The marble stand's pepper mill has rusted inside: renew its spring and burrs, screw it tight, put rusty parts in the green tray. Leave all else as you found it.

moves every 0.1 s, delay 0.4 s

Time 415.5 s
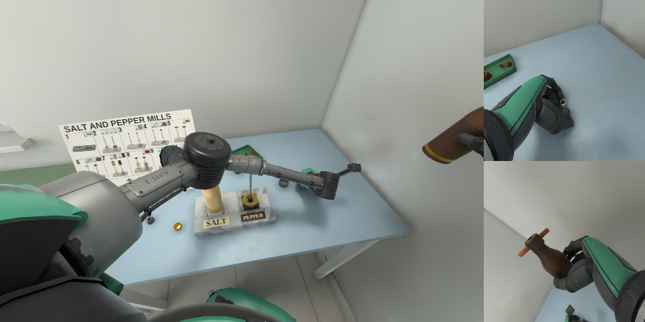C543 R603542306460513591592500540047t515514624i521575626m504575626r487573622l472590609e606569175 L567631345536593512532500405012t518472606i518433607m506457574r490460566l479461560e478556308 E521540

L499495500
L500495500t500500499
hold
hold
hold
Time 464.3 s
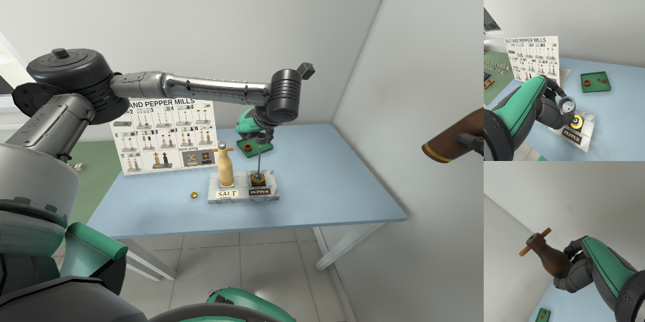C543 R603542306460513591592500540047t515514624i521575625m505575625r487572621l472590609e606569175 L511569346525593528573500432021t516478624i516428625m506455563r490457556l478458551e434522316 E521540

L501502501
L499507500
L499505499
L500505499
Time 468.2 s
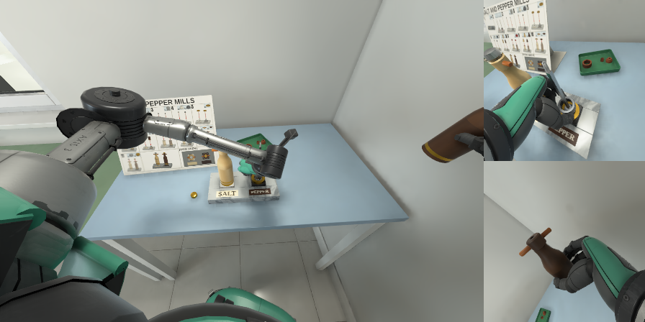C543 R603542306460513591592500540046t514514624i521575625m505576625r487573621l472590609e607569175 L511607346525593528573500432022t515478624i515429625m506455563r490457556l478458551e438537318 E521540

L500506499
L500505500
L499505500
L499505500
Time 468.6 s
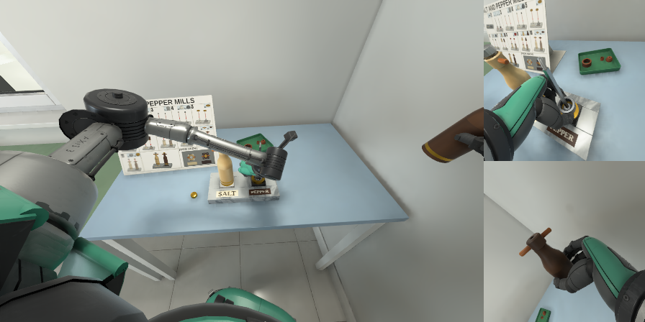C543 R603542306460513591592500540046t514514624i521575625m505576625r487573621l472590609e607569175 L511609346525593528573500432022t515478624i515429625m506455563r490457556l478458551e438538318 E521540

L499506500
Rt502518498m500495499 L500506500
L500506499
L500499500
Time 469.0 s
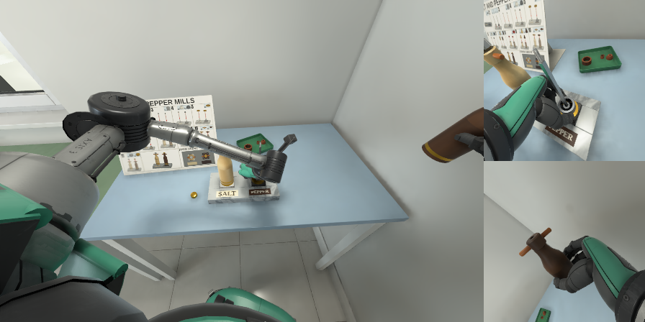C543 R603542306460514591592500540046t514514624i521575625m505576625r487573621l472590609e607569175 L511611346525593528573500432022t515478624i515429625m506455563r490457556l478458551e439539318 E521540

hold
L500499500
hold
hold
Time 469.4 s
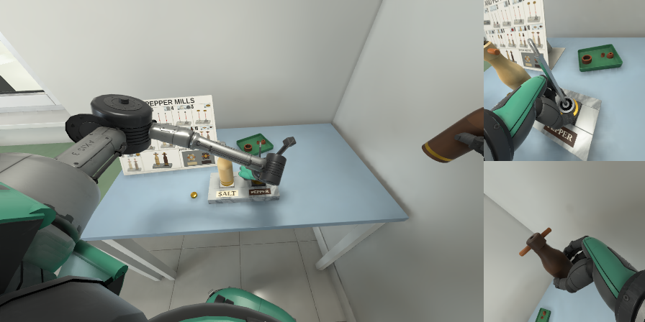C543 R603542306460513591592500540047t515514624i521575625m505575625r487573621l472590609e607569175 L511613346525593528573500432021t515478624i515429625m506455563r490457556l478458551e439540318 E521540

hold
Li501512498
R500499500498500498500 L500500500t500494499i500506499
R499498500496500496500 L500498500t500501500i501500500
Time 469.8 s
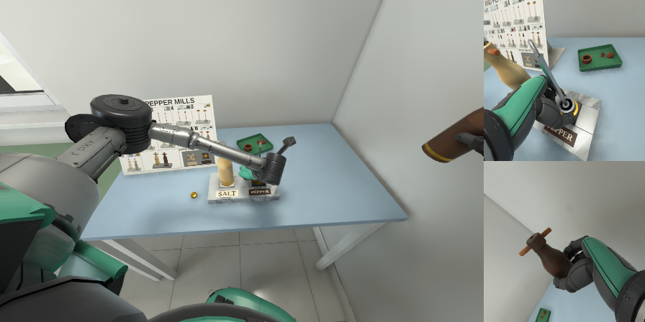C543 R603542306460513591592500540047t515514624i521575625m504575625r487573621l472590609e607569175 L511613346525593528573500432022t515478624i515429625m506455563r490457556l478458551e439540318 E521540

R499498500494500495500 L500490500i500499500
R499498500493500495500 L499479499t500501500i500499500
R500497500493500495500 L497472495t500502500i500498500
R499497500494500495500 L495471489t500505500i500495500m500501503r500501502l500501501
R499498500494500495500 L491477476t500505500i500495500m500500506r500503503l501502505e491489499
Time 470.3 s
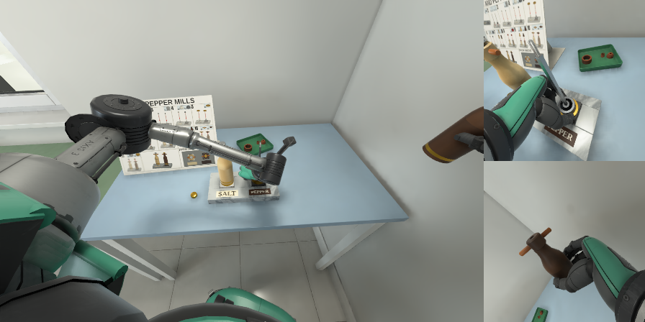C543 R603542306461518590591499540047t515514624i521575625m504575625r487573621l472590609e608567175 L511612346525593528573500432024t515480625i515428625m506455563r490457556l478458551e439540318 E521540

R499498500495500495500 L488485462m500500506r500502506l500501503e492492499
R500499500497500497500 L489493451499501501500m500500506r500501504l501502505e497498500
L490499447498502502500m500501505l500501504e504504500
L483507453496504505500r500500502e500506499
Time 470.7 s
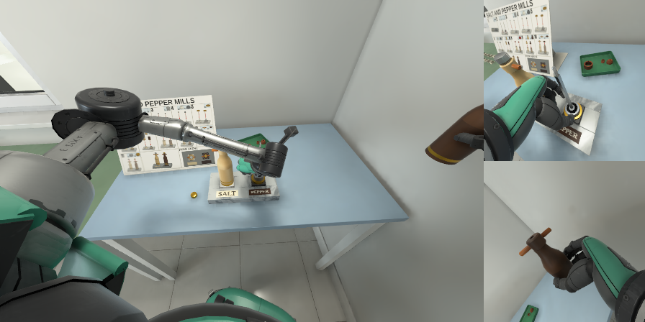C543 R603541306462529588591496540047t515514624i521575625m504575625r487573621l472590609e611561176 L510602343525593528573500432028t515483625i515424625m506456565r490458557l478458552e436537317 E521540

L473515464494505508500m500500502r500500502l500500502e488506498
L461522476491507510500r500500502e474504494
L453523484490509511500r500500502l501500501e462500490
R499498500 L447520492490510511500r500500502e452495484
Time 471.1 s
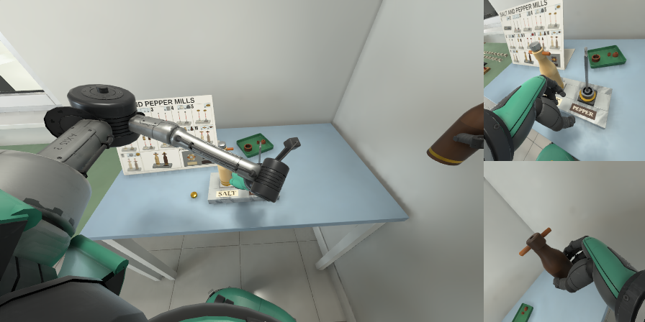C543 R603541306463534587591494541047t515514624i521575625m504575625r487573621l472590609e613558177 L505599324525593526572501431031t515485625i515422625m506457573r490460562l478461558e434535317 E521540

L445515499491509510500
L445508509492507509500
L447501518494506508500
L450493527496505505500
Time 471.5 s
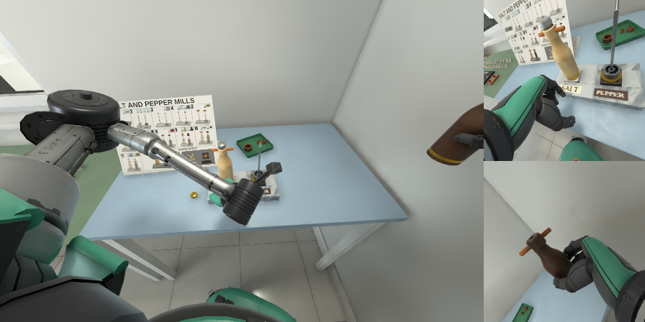C544 R603541306463534587591495541047t515514624i521575625m504575625r487573621l472590609e613558176 L489608314514598513564502423031t515485625i515422625m506456574r490460565l479461559e425536315 E521540

L455488532497503503500
L462486534499501502500
L470490531
L479505524
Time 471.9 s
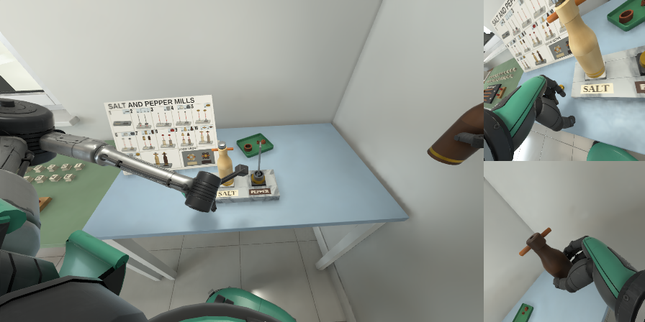C544 R603541306463533587591494541047t515514624i521575625m504575625r487573621l472590609e613558177 L467610319503600502556500417031t515485625i515422625m506456574r490460566l479461559e402534303 E521540

L487521516
L494529507
L498527502
L500516500
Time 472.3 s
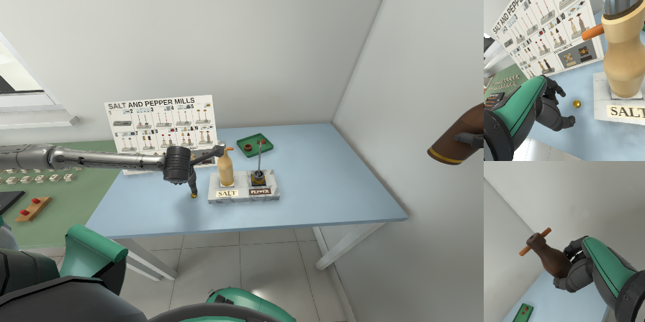C543 R603541306463533587591494541047t515514624i521575625m504575625r487573621l472590609e613558177 L452606331501600500554500416031t515485625i515422625m506456574r490460566l479461559e387534287 E521540

hold
L500500499500500500500
L500500499
hold
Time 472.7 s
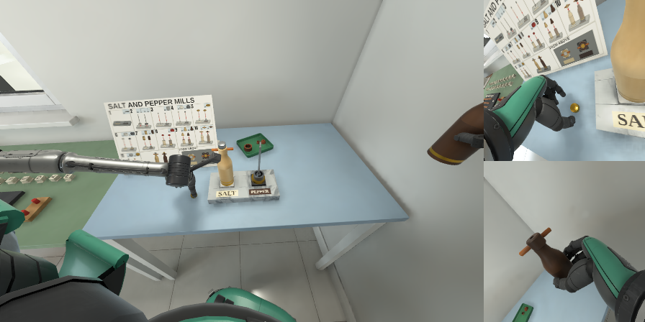C544 R603541306463534587591495541047t515514624i521575625m504575625r487573621l472590609e613558177 L449617334500600500554500416031t515485625i515422625m506456574r490460566l479461559e388535287 E521540

hold
hold
L499507500t500495500i500505500
L499516501
L499521501t500495500i500505500
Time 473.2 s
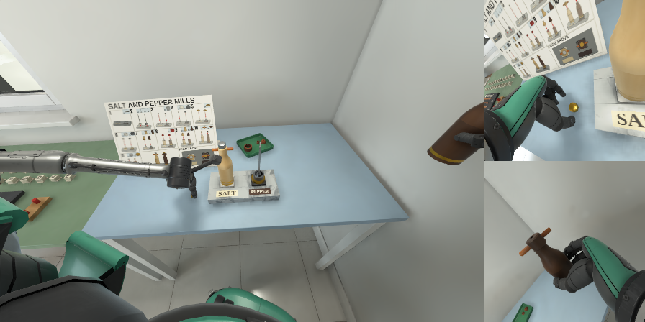C544 R603541306463534587591494541047t515514624i521575625m504575625r487573621l472590609e613558177 L450617334500600500554500416031t515485625i515422625m506456574r490460566l479461559e388536288 E521540

L500519500t500495500i500504500
L499512500t500499500i500501500
Lt500494499i500506499m500500499r500500499l500500499
Lt500499500i500501500m500500501r500500501l500501500
Lt500494499i500505499m500500499r500500499l500500499
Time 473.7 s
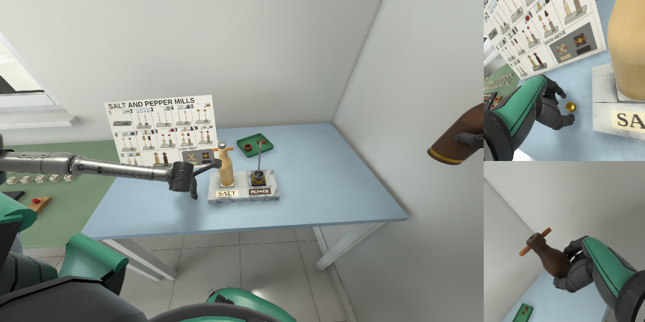C543 R603541306463534587591494541047t515514624i521575625m504575625r487573621l472590609e613558177 L450622335500600500554500416025t515481625i515427625m506456574r490460566l479461559e390537290 E521540

Lt500501500i500499500m500500501r500500501l500500501
Lt500496500i500503500
Li500502501
Lt500496500
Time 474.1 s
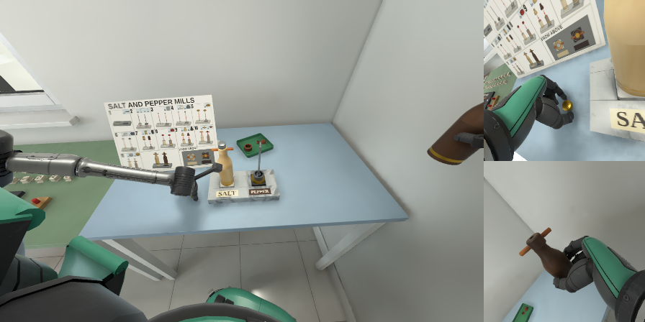C543 R603541306463534587591494541047t515514624i521575625m504575625r487573621l472590609e613558177 L449626335500600500554500416018t515476624i515430625m507457574r490460566l479461559e391537291 E521540

Lt500496500i500504500
Lt500496500i500506500
Lt500501500i500502500
Lt500495498i501507498m500500499r500500499l500500499
Lt501488497i502512496m500500497r500500497l501500497
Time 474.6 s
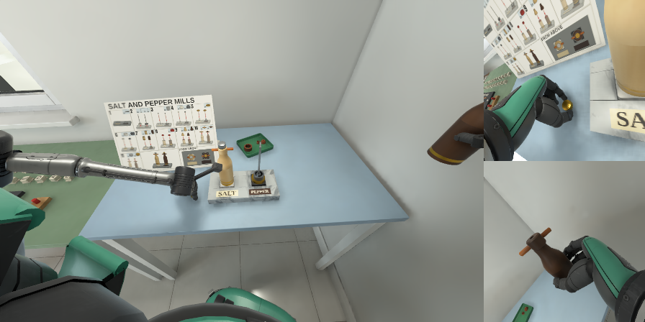C544 R603541306463534587591495541047t515514624i521575625m504575625r487573621l472590609e613558177 L449626335500600500554500416012t515472624i515433626m507457574r490460566l479461560e391537291 E521540

Lt501483495i502514495
Lm500500497r500500497l501500497
Li502514495m500500497r500500497
Lt502484496m500500497l500500498
Lm500500497r500500497l500500498
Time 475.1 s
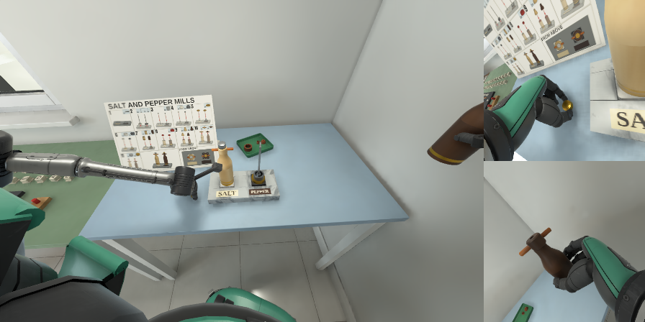C544 R603541306463534587591495541047t515514624i521575625m504575625r487573621l472590609e613558177 L449626335500600500554500416010t515472624i516436625m507456573r490460565l479461559e391537291 E521540

hold
Lm500500497r500500497l500499498
R499500501 L500498500
R494504508 L500490500m500500497r499499498l500499498
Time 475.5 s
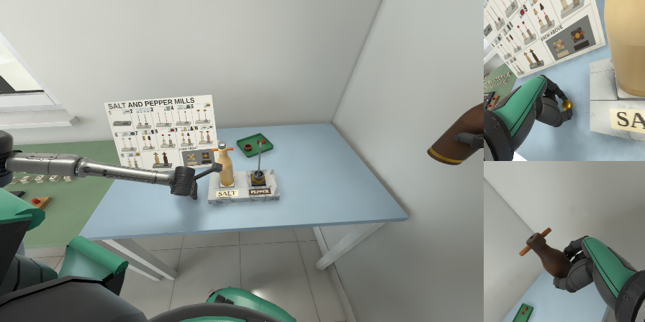C544 R603541306463534587591495541047t515514624i521575625m504575625r487573621l472590609e613558177 L449626335500600500554500416009t515470624i515436625m507456569r491460561l479461555e391537291 E521540

R489508515499499500500 L501481499
R486509518e515472515 L502475499
R486508517500499500500 L503474499i502515496m500499499r500499499l500499499
R486508516500499500500e512471517 L504474499
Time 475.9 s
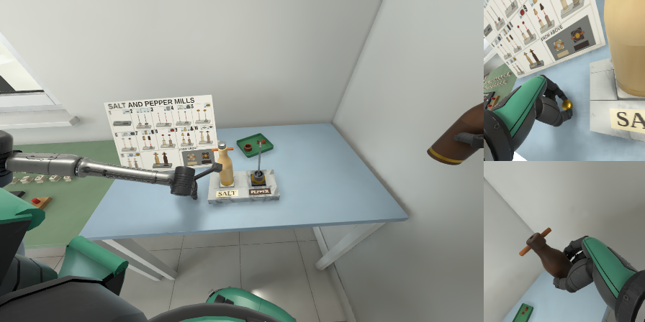C544 R603541307463534587591495541047t515514624i521575625m504575625r487573621l472590609e613558177 L449625335500600500554500416009t515470624i515436625m507456566r491460558l479460553e391537291 E521540

R488508515e508489518 L504475498
R485509519e501526528 L508467498r500498499
R476512526500499500500e493554541 L515456496
R465512531500497500500e487558550 L520447495
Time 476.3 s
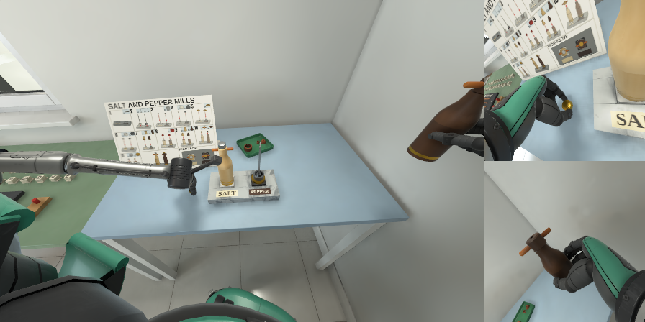C544 R598545313462534586591495542047t515514624i521575625m504575625r487573621l472590609e619548182 L450617334500600501554500416009t515470624i515436625m507456564r490459557l478459552e388536288 E521540

R461511531e484547550 L521446495500501500500
R459508528500498500500 L521446495500503500500
R458506525500498500500 L521446497499505500500
R457503521500497500500 L521446500499509500500
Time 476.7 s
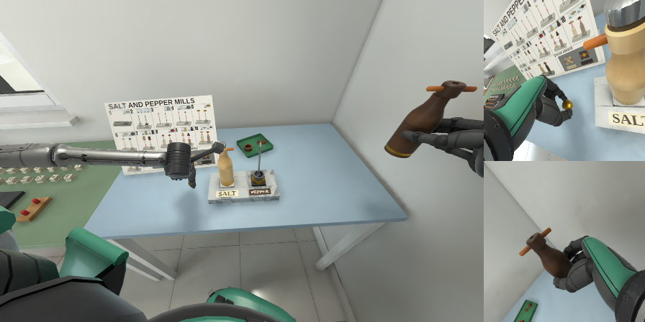C543 R591549321461534586590495543047t515514624i521575625m504575625r487573621l472590609e619556194 L453603333500600501554500416009t515470624i515435625m507455563r490457556l478459551e388534288 E521540

R456501519 L522447503500515500500
R455499517500498501500e477514539 L520454507500522500500
R453498515499498501500e477510538 L517462511500527500500
R453496513499498500500e476507536 L512473515500530500500
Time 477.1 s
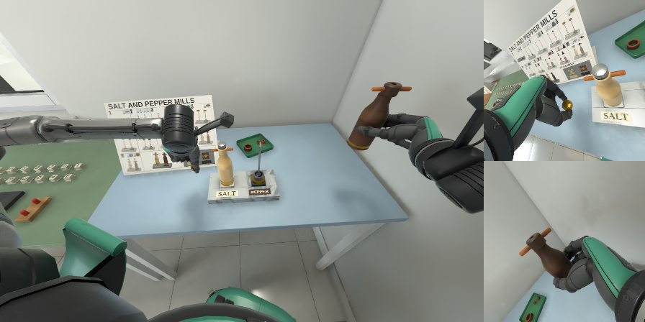C544 R575553333458535584589495546047t515514624i521575625m504575625r487573621l472590609e612572213 L462582331501600501551500414009t515470624i515435625m507455563r490457556l478459551e391528291 E521540

R452494511500498500500e473506535 L509481516500531500500
R452492509500498500500e473504533 L507488516500531499500
R452491506500498500500e472502532 L505492516501531499500
R453489505500498500500e471500531 L503497516501531499500
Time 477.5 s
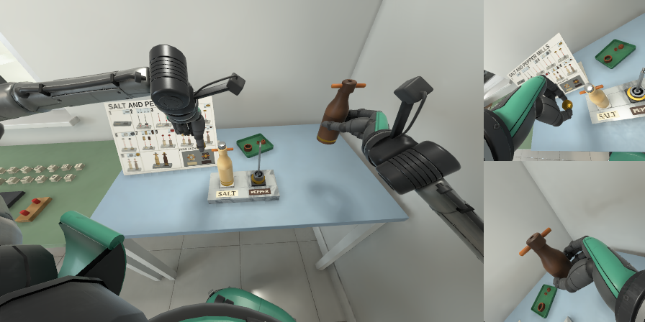C543 R556553340456535583587495549047t515514624i521575625m504575625r487573621l472590609e602579229 L470563334500600500526500403009t515470624i515435626m507455563r490457556l478459551e392524293 E521540

R453489504500498501500e470498529 L502501517500531499500
R454490504500498501500e471495527 L501503518500531499500
R456494503500498500500e476491524 L501505518500532499500
R467505502500498500500e484495514 L500507518501531499500
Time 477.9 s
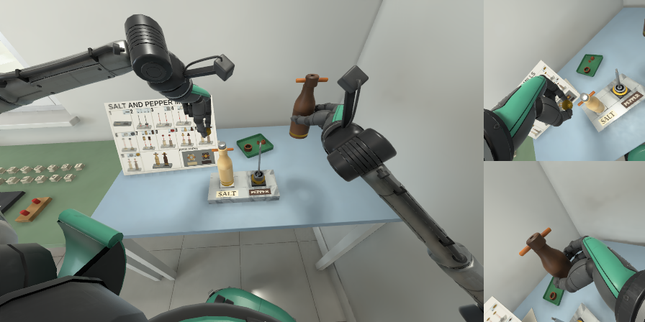C543 R537550344454535581586495551047t515514624i521575625m504575625r487573621l472590609e591580243 L473557340500600500483500401009t515470624i515435625m507455563r490457556l478459551e389525289 E521540

R481518501e492503502 L500508518501529499500
R492529500e499510491 L500508515500524499500
R498533499 L500506512500518500500
R500533499 L499504507501511500500
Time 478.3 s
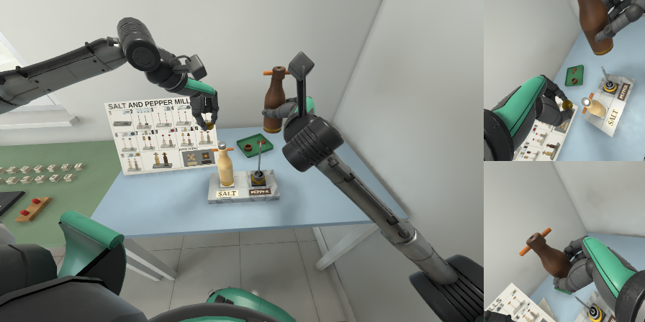C543 R518547346451535580584495553047t515514624i521575625m504575625r487573621l472590609e580578254 L474558347500600500442500418009t515470624i515435626m507455563r490457556l478459551e387527286 E521540

R500535499
R500532499
R500528499
R501518499499500500500
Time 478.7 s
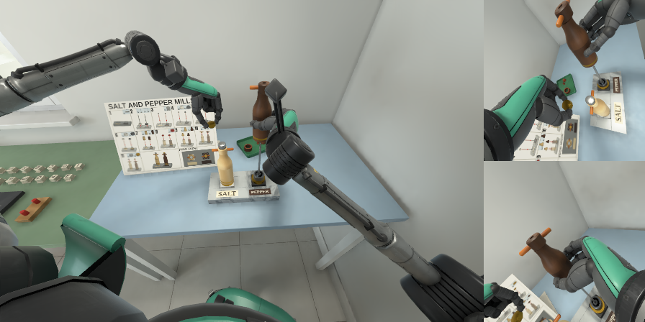C543 R512556346451535580584495554047t515514624i521575625m504575625r487573621l472590609e578581252 L474561353500600500418500443009t515470624i515435626m507455563r490457556l478459551e389527289 E521540

hold
hold
hold
hold
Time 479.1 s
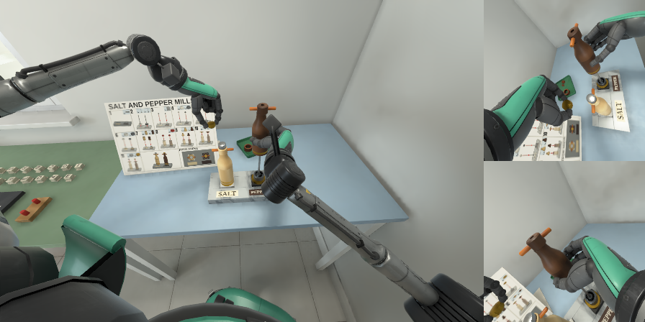C543 R512569346451535580584495554047t515514624i521575625m504575625r487573621l472590609e579586247 L474561354500600501416501446009t515470624i515435626m507455563r490457556l478459551e389527289 E521540

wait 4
R499499500
hold
hold
hold
R501502499500495500500
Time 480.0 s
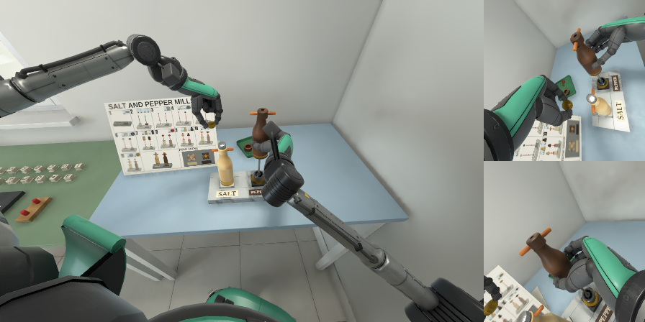C543 R513572346451536579584496554047t515514624i521575625m504575625r487573621l472590609e579587246 L474561354500600501416501446009t515470624i515435626m507455563r490457556l478459551e389527289 E521540

R502505498500492499500t501518497i501490499m499494498r500499500
R502504498501493499500 L501499500
R501501499
hold
